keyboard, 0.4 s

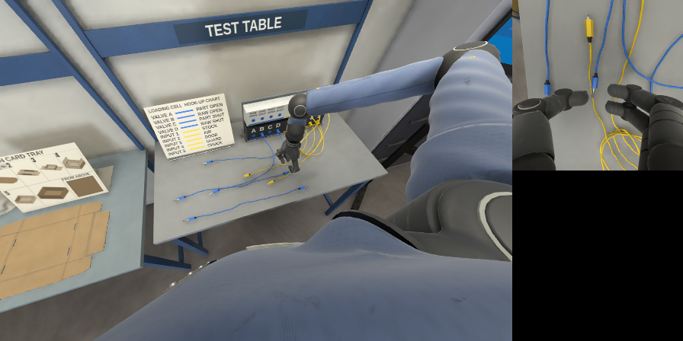R 168 765 520, 3 100 1, -43 0 90, 27, tips 0 -25 158, 15 24 160, -15 24 160. Base. Head -17 57. Camera 845, 0 84 54, 100 0 0

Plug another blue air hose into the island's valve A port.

> a4 f7 s7
